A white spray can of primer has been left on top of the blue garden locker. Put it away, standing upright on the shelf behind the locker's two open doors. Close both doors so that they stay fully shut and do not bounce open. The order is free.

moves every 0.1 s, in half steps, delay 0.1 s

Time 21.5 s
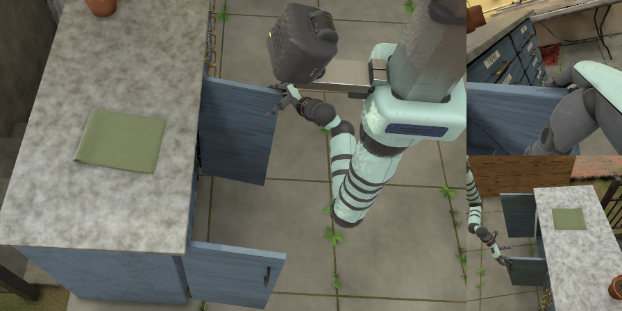C561 R540823482424565511514500599096t515489623i525600626m505604625r484604622l461599605e591808376

R464502405501490502500
R456504407501490502500i500502499
R449504414499490503500
R450504427499490503500
R455504443499492503500i500502499
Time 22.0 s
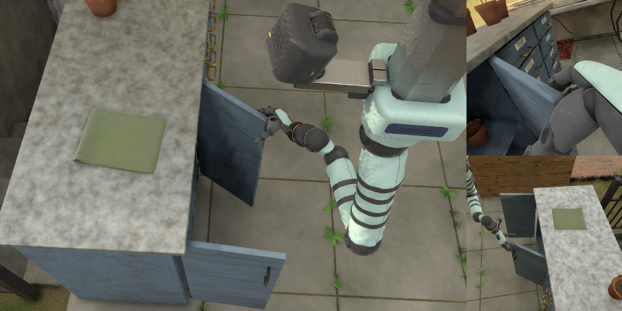C561 R528823456423563504505500600096t515489623i526601626m505604626r484604622l461599605e598802354

R455502452501494502500i500503499
R454504458501494502500
R453506460499494503500
R448504463499494503500
R442504465501492502500
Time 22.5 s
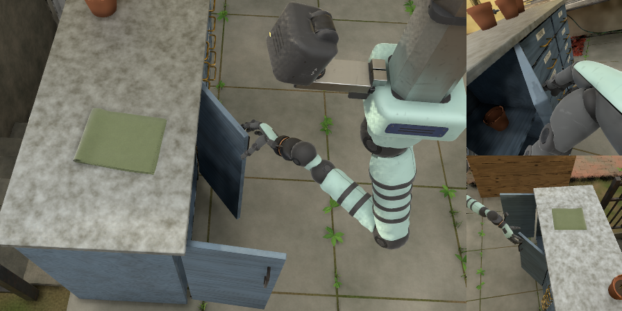C561 R514824442421562498498500600096t515489623i526602626m505604626r484604622l461600605e619801362

R432508464501492502500
R424510466499492503500i500503499
R419512469499490503500
R420510475499490503500
R425510484500492500500
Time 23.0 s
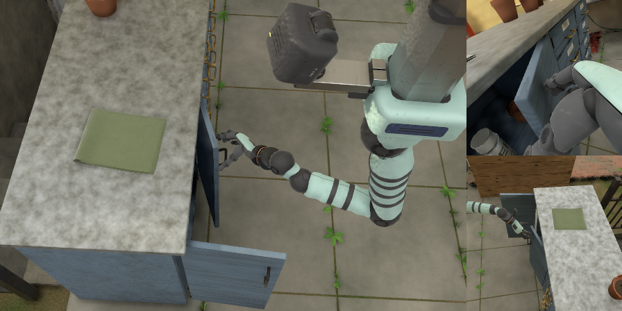C561 R496827434420560492490500600096t515489623i526603625m505604626r484604622l461600604e617804376

R437510491500494500500i500501500
R446508495498494501500
R457508498498496501500
R462508499501496502500
R474504499
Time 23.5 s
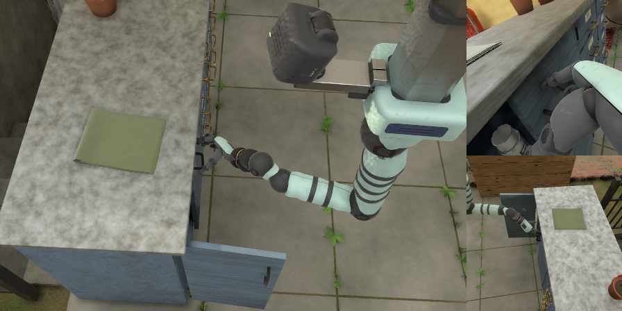C561 R480829432420559488485500599096t515489623i526604625m505604626r484604622l461600604e604807382

hold
R506498499
R531494493
R551494493
R554494493
